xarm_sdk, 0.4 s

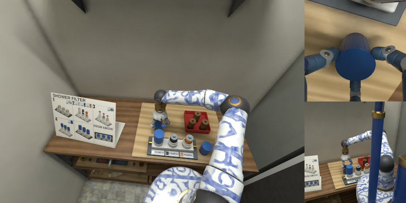R 506 151 82, -1 0 -100, 26 96 0, 51, tips 0 -34 147, 29 17 146, -29 17 147. Base. Head 5 47. Camera 20 157 820, 68 5 -73, 8 -100 0
arm.set_servo_cartesian([506.4, 151.0, 82.4, 179.9, -0.3, 164.6])
arm.set_gripper_position(308)
arm.move_thumb(0.0, -33.6, 146.6)
arm.move_index(29.5, 17.0, 146.2)
arm.move_middle(-29.0, 16.8, 146.7)
base.move(0.0, 0.0, 0.0)
head.move(4.5, 47.1)

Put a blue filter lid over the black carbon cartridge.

arm.set_servo_cartesian([503.7, 148.9, 138.6, 179.8, -0.3, 165.6])
arm.set_gripper_position(213)
arm.move_thumb(0.0, -19.3, 141.9)
arm.move_index(12.5, 7.2, 140.1)
arm.move_middle(-10.6, 6.1, 139.4)
